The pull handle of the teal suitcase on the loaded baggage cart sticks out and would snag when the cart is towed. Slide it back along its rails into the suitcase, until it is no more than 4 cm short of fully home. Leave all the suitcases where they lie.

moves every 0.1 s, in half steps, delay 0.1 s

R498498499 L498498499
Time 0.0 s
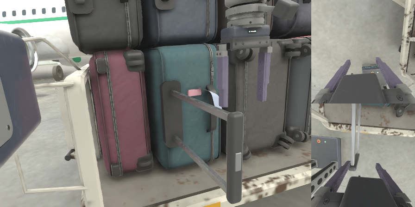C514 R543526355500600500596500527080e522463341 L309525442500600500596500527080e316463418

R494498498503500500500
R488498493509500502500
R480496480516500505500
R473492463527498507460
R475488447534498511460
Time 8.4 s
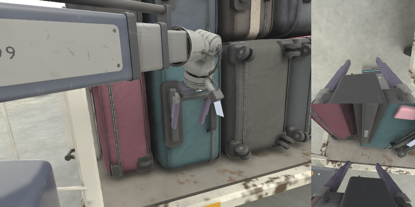C514 R520551399487591540596500529080e510495356 L309557442500600500596500527080e316495418

done
